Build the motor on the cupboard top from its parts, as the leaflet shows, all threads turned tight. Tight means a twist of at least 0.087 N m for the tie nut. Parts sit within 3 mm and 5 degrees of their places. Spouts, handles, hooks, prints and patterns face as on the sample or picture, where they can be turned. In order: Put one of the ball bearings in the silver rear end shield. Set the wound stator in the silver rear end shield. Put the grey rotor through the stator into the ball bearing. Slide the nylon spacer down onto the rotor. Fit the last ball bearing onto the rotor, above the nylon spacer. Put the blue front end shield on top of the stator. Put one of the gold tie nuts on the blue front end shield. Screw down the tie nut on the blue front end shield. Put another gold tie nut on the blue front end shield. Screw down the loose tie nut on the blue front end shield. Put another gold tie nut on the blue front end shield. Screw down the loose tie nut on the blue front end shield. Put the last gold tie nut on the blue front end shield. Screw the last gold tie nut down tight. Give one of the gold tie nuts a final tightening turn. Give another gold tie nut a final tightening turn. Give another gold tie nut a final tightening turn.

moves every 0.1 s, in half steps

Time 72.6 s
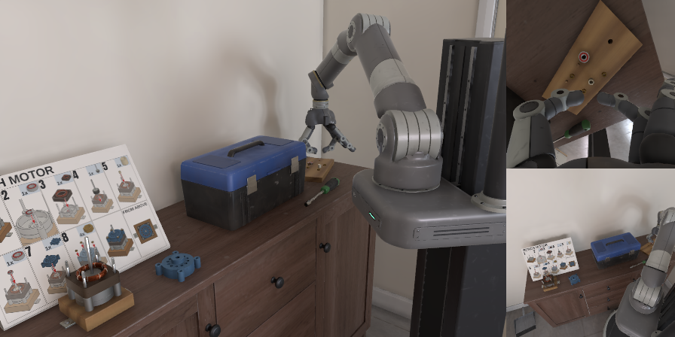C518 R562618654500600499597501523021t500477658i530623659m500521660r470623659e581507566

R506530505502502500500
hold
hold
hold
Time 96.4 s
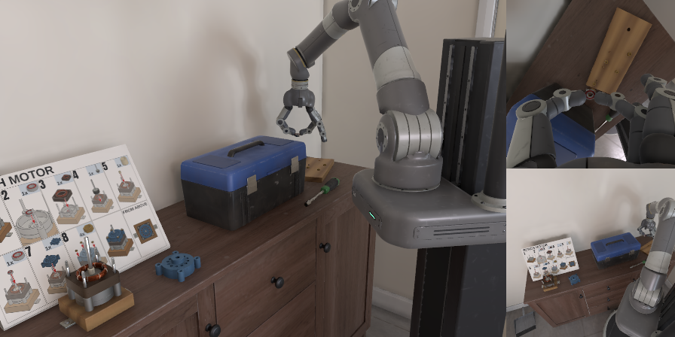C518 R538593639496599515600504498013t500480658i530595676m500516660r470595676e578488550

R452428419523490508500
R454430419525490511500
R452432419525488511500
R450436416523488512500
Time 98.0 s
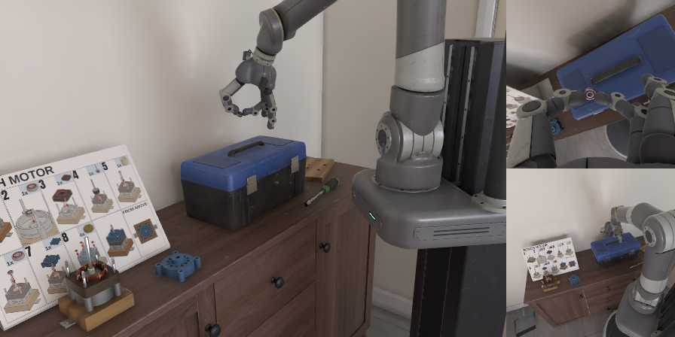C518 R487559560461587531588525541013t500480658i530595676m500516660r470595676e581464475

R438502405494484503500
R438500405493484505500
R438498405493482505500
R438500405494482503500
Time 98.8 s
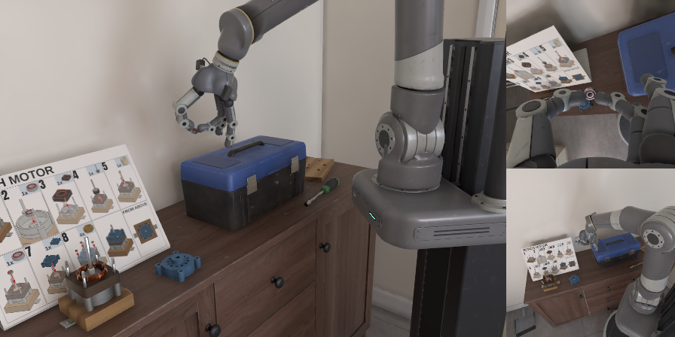C518 R460560516454588512575532558013t500480658i530595676m500516660r470595676e579464476

R446512422493488491500
R449512428493488487500
R453512431493488485500
R454514437493490485500
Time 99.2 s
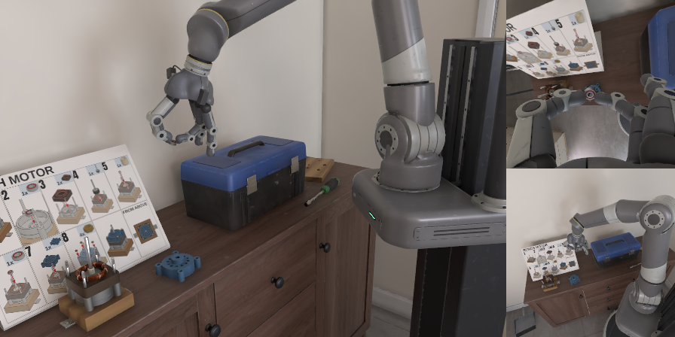C518 R449563500463593504573527563013t500480658i530595676m500516660r470595676e570465498

R454518439496492483500
R455520435496492481500
R455522433496492479500
R453522433498492480500
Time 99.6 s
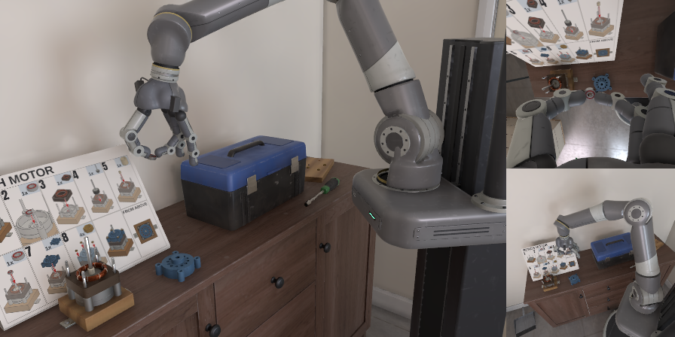C518 R439568486477597500573517566013t500480658i530595676m500516660r470595676e550473510

R451526429500490480500
R448530422500490478500e384566490
R442532416500492478500e382576472
R439536411502492482500e387580448
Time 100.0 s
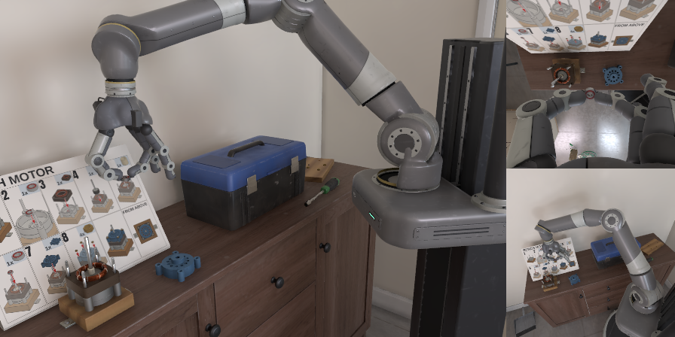C518 R427575468495600499570504571013t500480658i530595676m500516660r470595676e524488507

R441538407501492488500e404576436
R445536412501492494500e420570433
R453532427500494498500
R462528442500496502500
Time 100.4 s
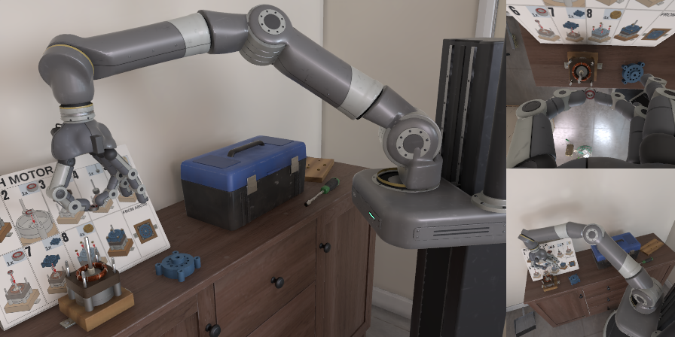C518 R416583450501600500566499575013t500480658i530595676m500516660r470595676e506504493

R476526463500496502500
R486524478
R493516493
hold
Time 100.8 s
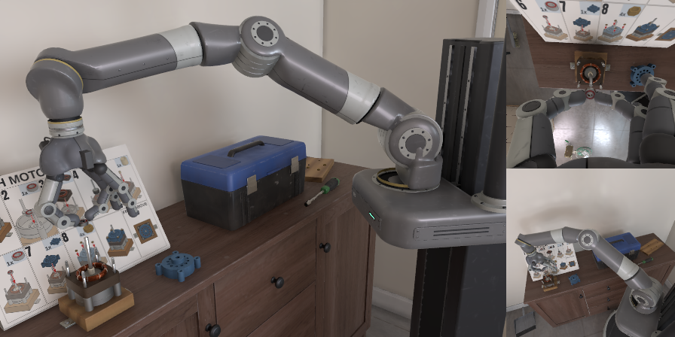C518 R413587446500600500565500576013t500480658i530595676m500516660r470595676e502510488

hold
hold
R500518500500500498500
R500536500500500496500
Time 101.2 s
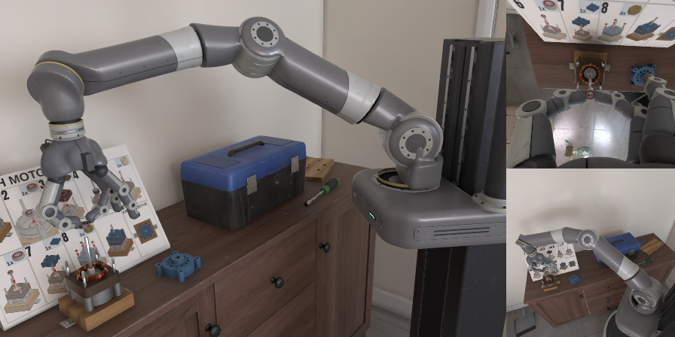C518 R413590446501600500565499576013t500480658i530595676m500516660r470595676e502510488

R500536500
R500520500
R502506502
hold
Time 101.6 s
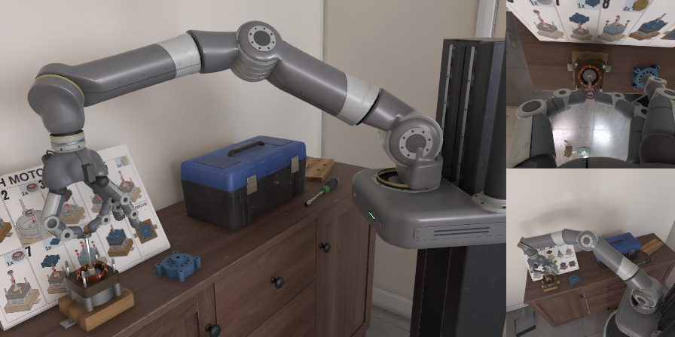C518 R413594446502600500565498576013t500480658i530595676m500516660r470595676e500512488

R500500500
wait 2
R500502500
R500506500
R500510500
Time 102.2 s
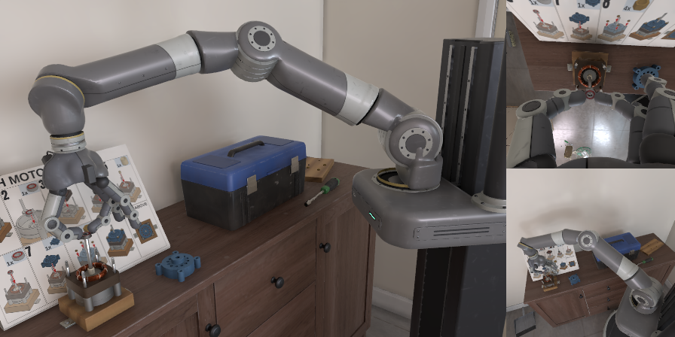C518 R413594446502600500565499576013t500480658i530595676m500516660r470595676e500512488

R500510500
hold
hold
hold
R500516500
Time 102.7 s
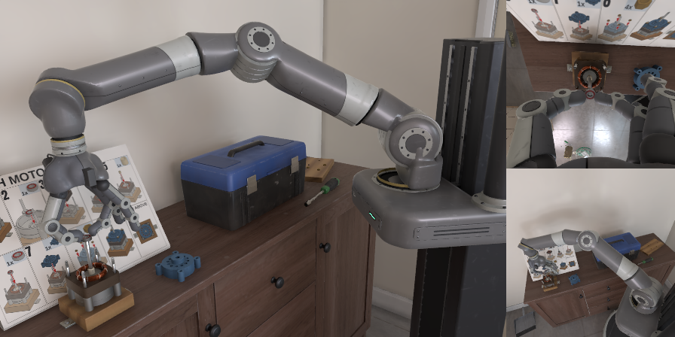C518 R413596446502600500565499576013t500480658i530595676m500516660r470595676e500513488

R500532500e491516507
R500540500
R500540500
R500536500
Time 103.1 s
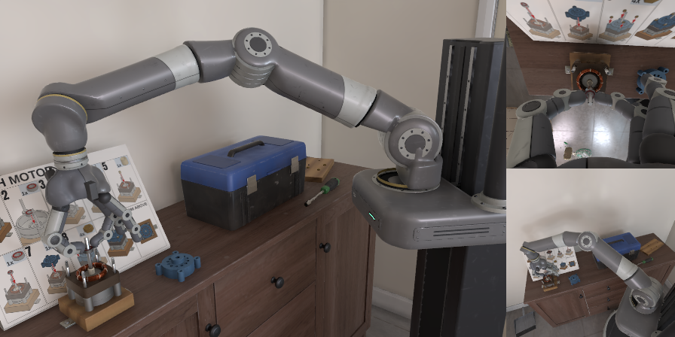C518 R413603446502600500565498576013t500480658i530595676m500516660r470595676e499516489

R500534500
R500528500
R500518500
R500508500
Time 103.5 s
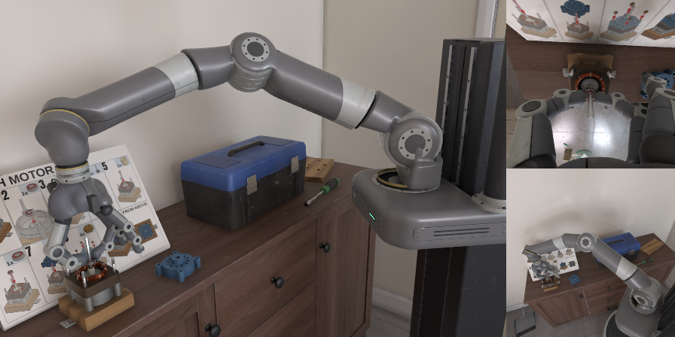C518 R413609446502600500565498576013t500480658i530595676m500516660r470595676e498518490

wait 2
Rt500503498m500496498
Rt500499500m500499500
Rt500498500m500502500
Rt500498500
hold
Ri500513493m500502500r500514493
R500496500i500517491r500517491
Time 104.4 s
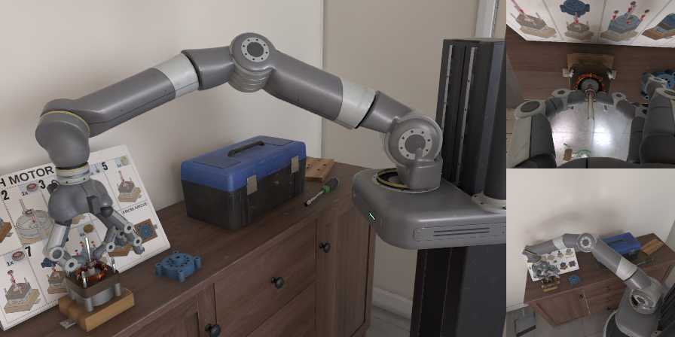C518 R413609446502600500565499576016t500478658i530598674m500518660r470598675e497518490

R498492500500500502500i500521487r500517490
R498490500500500504500t500506500i500520486m500495500r500519486
hold
Rm500495500
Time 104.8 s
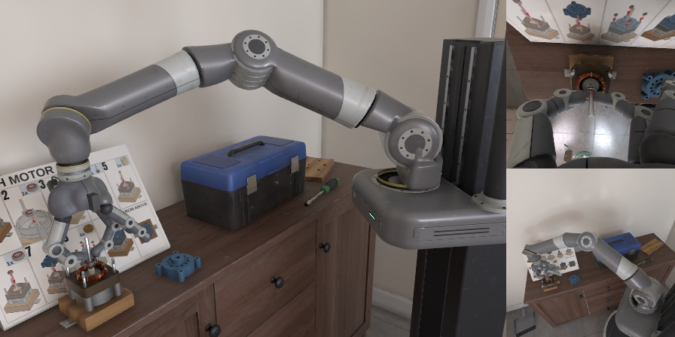C518 R413608446500600500565500576010t500482658i530623658m500516660r470621660e498516490

R500502500t500504500i500501499m500495500
Rt500503500m500495500
Rt500504500m500501500
Rt500500498i500499501m500498498r500499501
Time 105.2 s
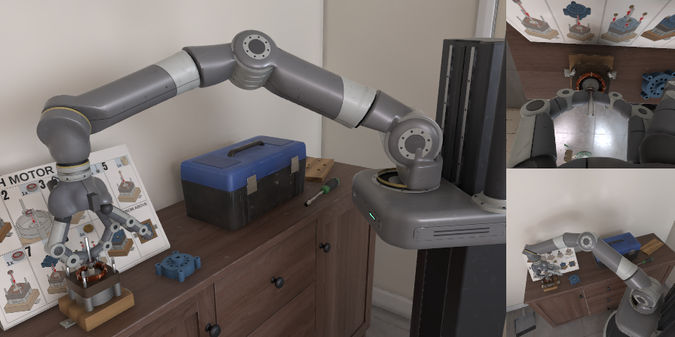C518 R413608446500600500565500576005t500485659i530624657m500514661r470624657e498517490

Rt500501498i500495505m500496497r500493506
R500506500t500500498i500493506
R500512500t500501499i500493506m500495498r500492506
R500518500i500496503m500496499r500492506
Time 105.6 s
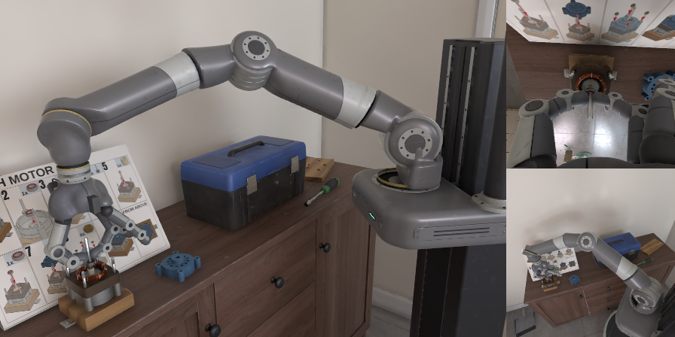C518 R413609446500600500565500576004t500485657i530616664m500512658r470616664e498517490

R500522500i500498501r500492506
R502528500r500492505
R500536500i500496502r500495503
R500542500i500494504r500497502
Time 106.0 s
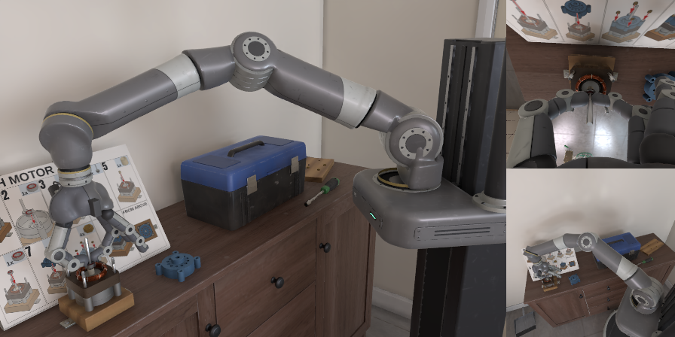C518 R413611446499600500565500576003t500485655i530612667m500512657r470607670e498518490

R500544500i500493504r500498501e491520507
R502538500i500494504e491518507
hold
hold
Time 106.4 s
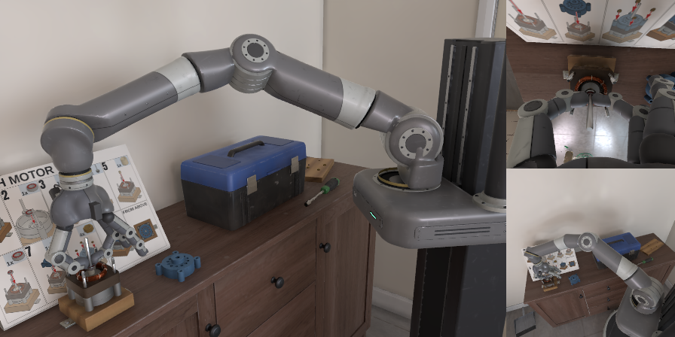C518 R413612446499600500565501576004t500485654i530606671m500512656r470605671e497519491

hold
R502512500
R500490500t500501502m500497502
R500484498t500501500m500499500
R500478498t500500498m500501498
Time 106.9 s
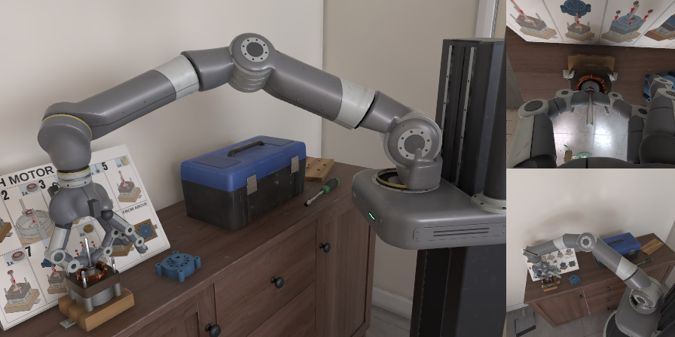C518 R413611446500600500565500576004t500484657i530605671m500512659r470605671e498518490

R500464500t500498498m500502497
R500450500t500496499m500503498
R502440500t500495499m500504499
R500434500t500487503i500509494m500513502r500509494e511480495
